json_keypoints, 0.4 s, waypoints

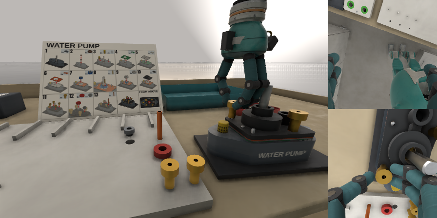R 379 -324 112, -1 0 -100, -99 16 1, 23, tips 0 -21 145, 12 20 146, -12 20 146. L 344 275 398, 0 0 -100, 0 -100 0, 126, tips 0 75 145, 12 -74 147, -12 -74 147. Base. Head -29 18. Camera 190 -45 189, 83 -45 -31, -48 -88 0
{"right": {"points": [379.9, -323.9, 231.5, 400.5, -327.8, 111.4, 357.6, -320.9, 111.7], "thumb": [0.0, -20.7, 145.0], "index": [11.5, 20.0, 146.4], "middle": [-11.5, 19.6, 146.4]}, "left": {"points": [343.8, 275.5, 517.7, 343.9, 202.3, 397.7, 343.6, 348.4, 397.6], "thumb": [0.0, 75.1, 145.4], "index": [11.5, -74.1, 146.5], "middle": [-11.5, -74.1, 146.5]}, "base": [0.0, 0.0, 0.000], "head": [-0.499, 0.319]}

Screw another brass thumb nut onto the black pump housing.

{"right": {"points": [380.2, -323.8, 231.7, 396.8, -327.6, 111.6, 361.7, -321.0, 111.8], "thumb": [0.0, -17.5, 145.0], "index": [11.5, 16.0, 146.4], "middle": [-11.5, 15.6, 146.4]}, "base": [-0.1, 0.0, 0.000], "head": [-0.496, 0.317]}
